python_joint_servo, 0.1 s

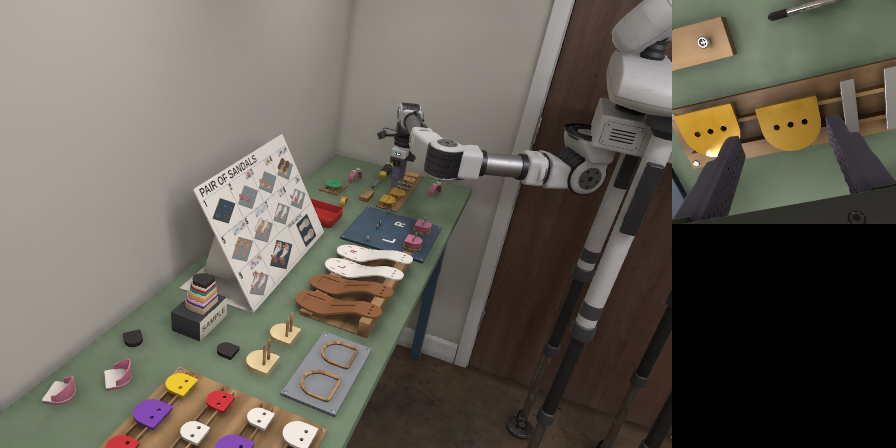R joints -31 90 89 97 -90 -92 -65, 747 -155 63, 0 2 -100, -1 -100 -2, 64. Torso joints 601. Base. Camera 373 1486 761, 29 -83 -47, -92 -38 11
arm.servo_j([-0.541, 1.567, 1.556, 1.686, -1.566, -1.602, -1.137])
arm.gripper.move(0.064)
torso.move(0.601)
base.move(0.000, 0.000, 0.000)

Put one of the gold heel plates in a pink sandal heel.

arm.servo_j([-0.537, 1.564, 1.568, 1.682, -1.561, -1.585, -1.136])
torso.move(0.599)
